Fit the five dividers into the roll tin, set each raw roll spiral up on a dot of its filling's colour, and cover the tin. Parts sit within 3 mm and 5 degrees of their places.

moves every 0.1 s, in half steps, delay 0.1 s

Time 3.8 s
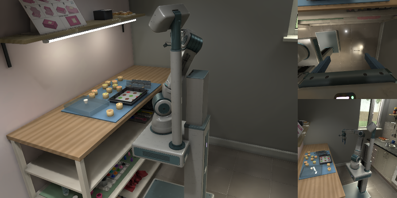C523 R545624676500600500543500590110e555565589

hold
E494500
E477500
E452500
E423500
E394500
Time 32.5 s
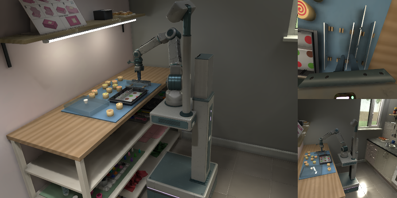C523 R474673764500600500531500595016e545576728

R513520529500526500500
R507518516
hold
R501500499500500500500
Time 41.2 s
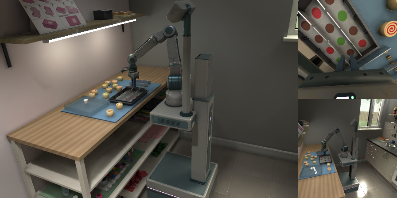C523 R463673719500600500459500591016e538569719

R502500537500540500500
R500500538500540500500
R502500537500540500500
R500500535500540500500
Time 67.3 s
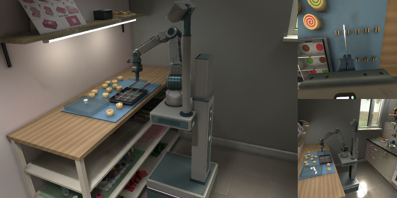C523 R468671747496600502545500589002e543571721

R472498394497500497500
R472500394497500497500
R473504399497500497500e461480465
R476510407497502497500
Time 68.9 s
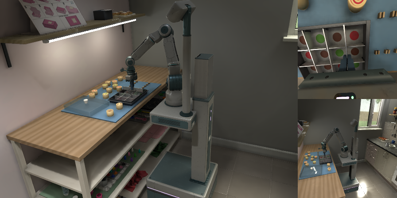C523 R459677714500600500547500588002e530567714

R500524500
R500526500
R500528500
R500524500
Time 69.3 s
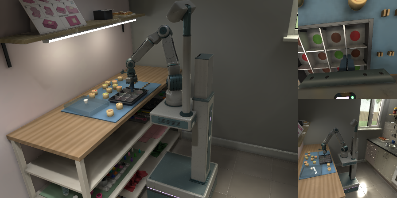C523 R459682714500600500547500589002e527569716

R500518500
R500510500
hold
hold
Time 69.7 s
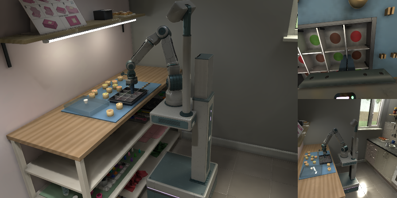C523 R459685714500600501547499589002e526569717

R501502501499500499514
R501500501
hold
hold
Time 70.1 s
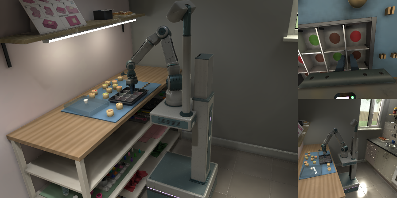C523 R459685714500600500547500589016e526570718

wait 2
R500480500
R497456500
R486430511500502500500
R469422526500504500540
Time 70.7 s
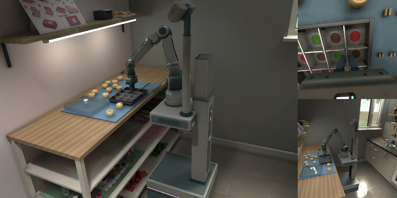C523 R459679714500600500547500589016e529568715

R449438548500506500540
R430464563500506500526
R418488574500508500500
R416498574500508500500
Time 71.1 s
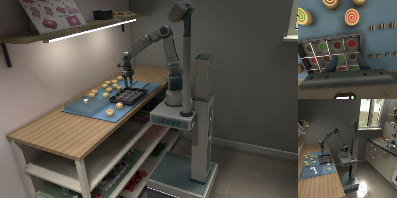C523 R448668724500600500550500587060e525572721

R419504571500508500500
R426508567500506500500
R448518549503504500500
R471526527503504500500e469522510
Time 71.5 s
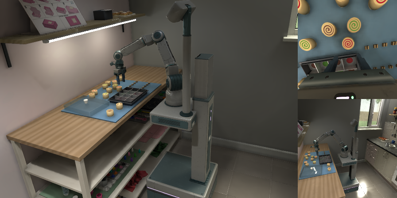C523 R434669737501600499554500584060e515581728

R488520508
hold
hold
hold
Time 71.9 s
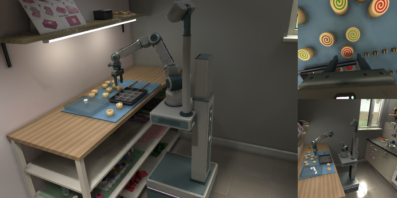C523 R430673740501600500556499583060e511584730

hold
R497512503
R497526506499500501500
R496538504
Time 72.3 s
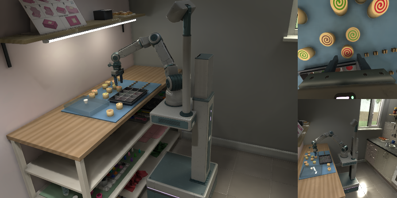C523 R430674741501600501555499583060e510585730

R499538501499500501497
R499528499
R500516500
R500506500500500500497
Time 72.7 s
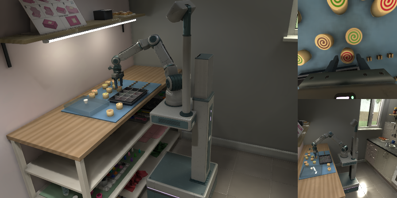C523 R429680741500600500555500583057e509587732

hold
R500500500500500500497
hold
R500500500500500500497
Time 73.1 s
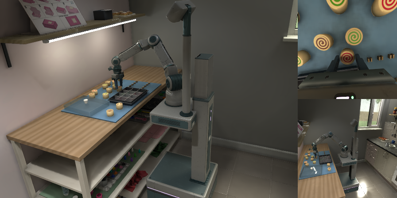C523 R429681741500600500555500583051e509588732

hold
R500500500500500500497
R501488499
R501466499500500500497
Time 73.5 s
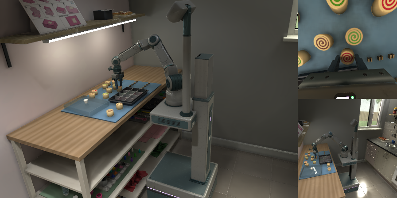C523 R429681741500600500555500583047e509588732

R512440489
R529422473500500500497
R551430449500500500497
R569456430500500500497e560432441
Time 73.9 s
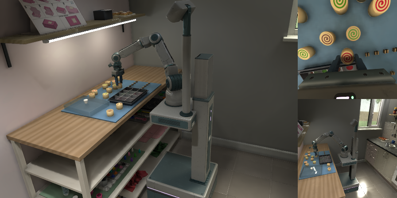C523 R433669738500600500555500583044e516579727

R580484419500500500497
R586496414
R586500414
R586500414
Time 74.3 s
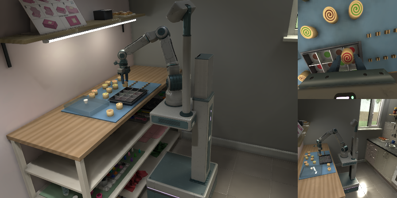C523 R446665723499600500555500583042e526569716

R585500415
R582500418
R567508431e543472432
R547520453e524488467
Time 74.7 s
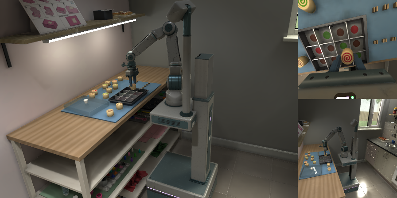C523 R465666705500600500556500583042e539558695

R525524477e507498493
R510514490
R502504496
hold
